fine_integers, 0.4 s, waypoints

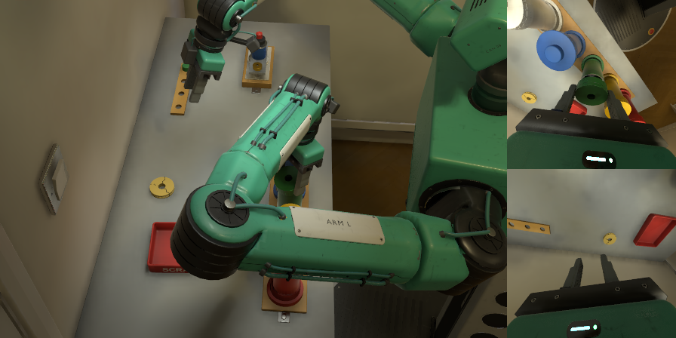R 627 -92 212, 29 19 -94, -54 84 0, 35. L 378 55 161, 6 8 -100, -74 68 0, 58. Camera 267 815 1085, 15 -63 -76, -97 -24 1
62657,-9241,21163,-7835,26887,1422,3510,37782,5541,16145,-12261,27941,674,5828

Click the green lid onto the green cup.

62628,-9234,21180,-7837,26887,1410,3510,37397,5214,15367,-12080,27255,1082,4839
